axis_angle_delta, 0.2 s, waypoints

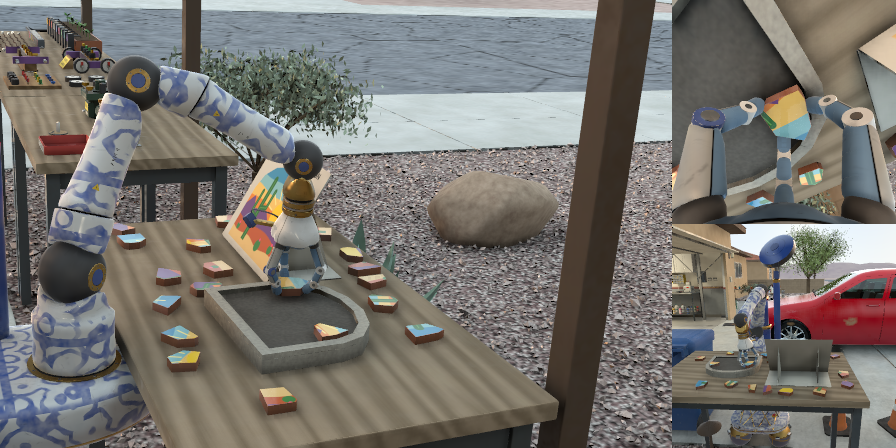R 471 33 51, -2 11 -99, 91 42 3, 51, tips 0 -33 146, 30 17 146, -28 16 146. Base. Camera -163 -1552 709, 40 87 -30, 92 -40 6

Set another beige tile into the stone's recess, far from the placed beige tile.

position: 0.0 0.1 -0.2; rotation: 0.34 -0.75 -0.57 0.1; gripper: 3.6; thumb: 0.0 1.7 -0.6; index: -2.1 -1.5 -0.9; middle: 1.8 -1.2 -0.7
base: 0.0 0.0 0.0
